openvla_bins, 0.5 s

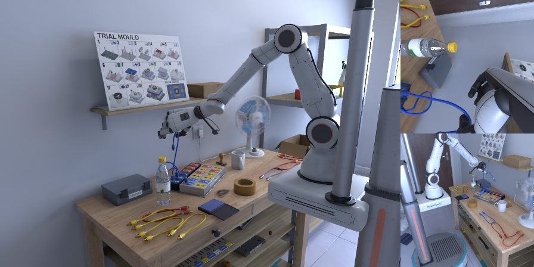R -147 17 1443, -43 46 78, -85 9 -52, 30, tips 23 31 156, 23 102 158, 9 62 106, -14 57 94, -30 55 85. Base. Camera 641, 0 -97 -25

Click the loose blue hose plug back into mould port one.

128 128 128 128 128 128 55 129 128 129 128 128 128 128 128 128 128 128 128 128 128 128 128 128 128
